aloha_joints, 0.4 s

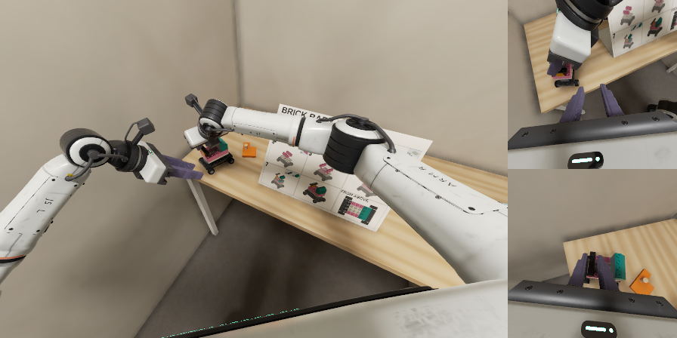R joints 79 1 -86 61 -125 55 38, 668 102 123, 56 31 -77, 49 -87 0, 25. L joints 39 40 -35 109 -114 75 -11, 528 119 134, 37 -53 -77, -82 -57 0, 39. Torso joints 372. Base. Head -9 48. Camera 148 -12 539, 66 -11 -74, -16 -99 0
[0.687, 0.696, -0.605, 1.898, -1.995, 1.316, -0.199, 0.31, 1.373, 0.020, -1.496, 1.063, -2.189, 0.953, 0.669, 0.19, 0.372, 0.000, 0.000, 0.000, -0.159, 0.839]

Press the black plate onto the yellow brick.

[0.685, 0.695, -0.606, 1.898, -1.997, 1.315, -0.200, 0.31, 1.473, 0.141, -1.485, 1.322, -2.151, 1.082, 0.773, 0.19, 0.373, 0.000, 0.000, 0.000, -0.158, 0.839]
